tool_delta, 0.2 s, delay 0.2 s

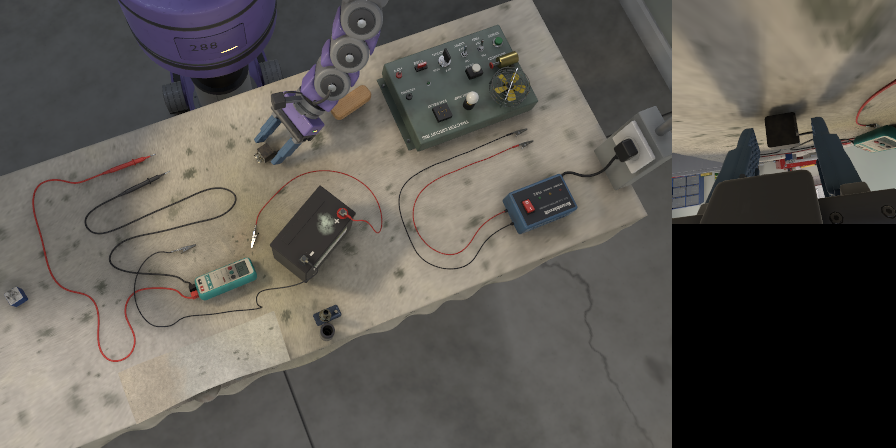R -82 1276 501, -59 67 -45, 61 0 -80, 50. Camera 1303, 4 97 26, 100 -4 0

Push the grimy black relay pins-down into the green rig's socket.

R500500504500500500495
